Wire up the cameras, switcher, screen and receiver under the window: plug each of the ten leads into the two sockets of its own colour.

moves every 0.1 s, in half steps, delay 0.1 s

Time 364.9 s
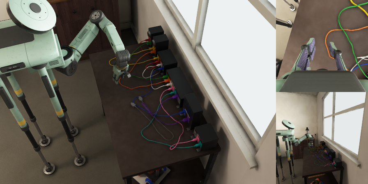C550 R458849571483597519575500566044e429785640

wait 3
R502500500
hold
R502500500
hold
hold
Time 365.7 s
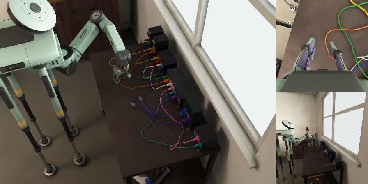C550 R459849571483597519576501565044e429785640

hold
B501497500
B502492500
B503485500
B504478499
B505472499
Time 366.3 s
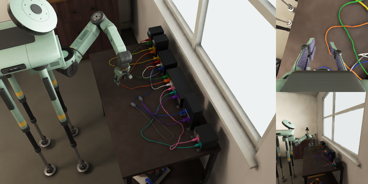C550 R461849567483597519576501565044e431785637

B506467499
B506463499
B506462499
B507459499
B507459499
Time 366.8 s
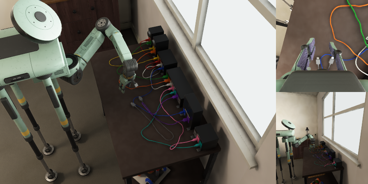C550 R470849550483597519576500565044e440785621

B507460498
B507463498
B506466499
B505470500
B504475500
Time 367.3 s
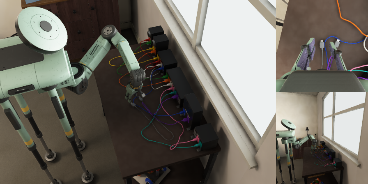C550 R480849531483597519576501565044e450785602

B503481499
B502488499
B501495500
hold
hold
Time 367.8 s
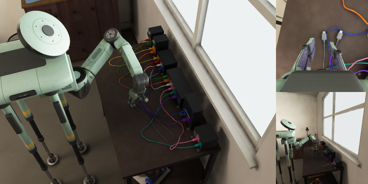C550 R483849525483597520576500565044e455785594

hold
hold
hold
R500506504496498496484
R500516508492496492500
R498532512488494488500
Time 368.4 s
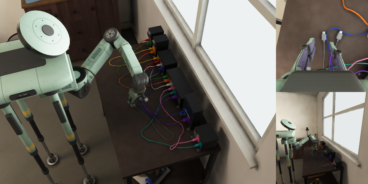C550 R483850525484597518576500565044e454786595

R499546514485494487500
R498552510490496490500
R500546504496498496500
R500534500
R500522500
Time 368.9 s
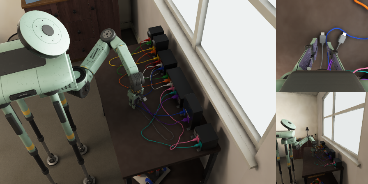C550 R483861528491599509573500568028e448793603

R500510500
hold
hold
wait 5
R498500500
hold
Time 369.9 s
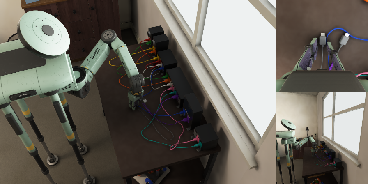C550 R483864528492599509573500568028e448794603

hold
hold
R502500502
R502500504500498500472
hold
hold
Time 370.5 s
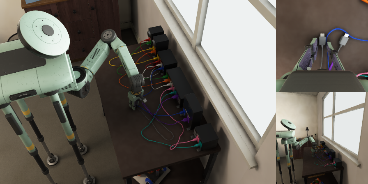C550 R483864528491599509573500569027e448794603

hold
hold
hold
hold
hold
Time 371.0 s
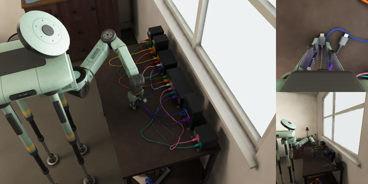C550 R483864528491599509573500569019e448794603

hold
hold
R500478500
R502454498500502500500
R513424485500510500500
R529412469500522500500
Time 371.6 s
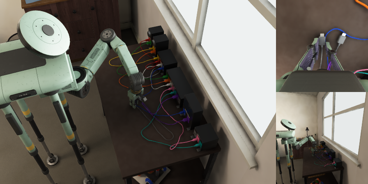C550 R483859528492599509573500568019e447792603

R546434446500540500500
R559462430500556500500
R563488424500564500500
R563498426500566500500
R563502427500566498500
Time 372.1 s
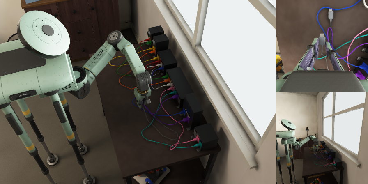C550 R496844514495599511594501535020e462788589

R563504427500568498500
R565504427500568498500
R565504429500568498500
R563504433500568498500
R564504435498566498500
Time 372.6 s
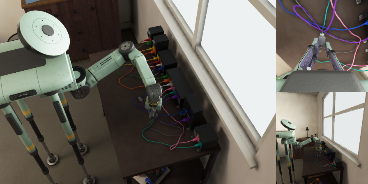C550 R513845495503599513596501474019e478793570

R566504437498566498500
R568504439500566498500
R568504441500568498500
R570504441498566498500
R578508441498562498500
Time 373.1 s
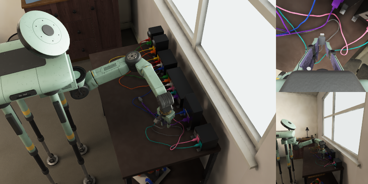C550 R531846478509599509563501423019e486797553

R586512443498554496500
R588522455498536496500
R585532471500516498500
R566532487500504498500
R538524501
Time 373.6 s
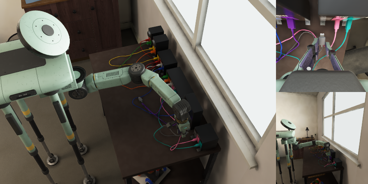C550 R552850465511599504529500404019e491802534

R516514505500500496500
R506506504
hold
hold
hold
R504498500498500504500
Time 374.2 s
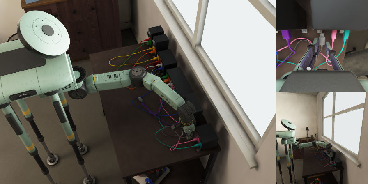C550 R557853466513599504528500404019e491804531

R508498502496498512500
R510498502495498518500
R508498500495500520500
R508498500497500518500
R510498502497498518500
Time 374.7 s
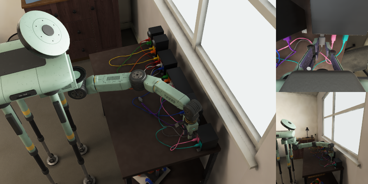C550 R559853466501600500529500404019e491805525

R510498502497498518500
R510500502
R510500502
R512500506
R514500505
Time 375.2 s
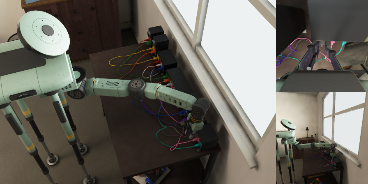C550 R561853466489599498529501404019e489806509

R518500505
R500500500500500498500
R500500500502500494500
R500500504500500496500
hold
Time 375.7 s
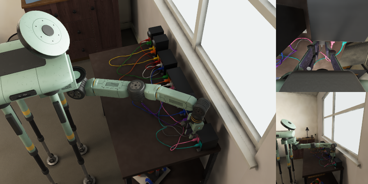C550 R561853466489599498529502404019e489806509

hold
hold
R498498500500498498500
R496498500
R496500500
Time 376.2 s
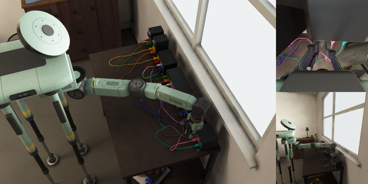C550 R561852466490599498529501404019e489806511

hold
hold
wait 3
R500500498
hold
R500500498
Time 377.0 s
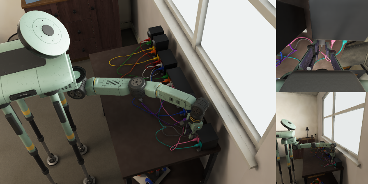C550 R560852466490599498530501405019e490806513

hold
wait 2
R500498500
R498492500
R498490500
R502494500
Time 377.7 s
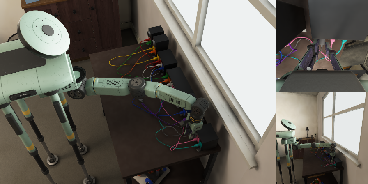C550 R560852466490599498530501405019e490806513

R508498502
R510500504
R510500504502500498500
R514500503502500496500
R518502505
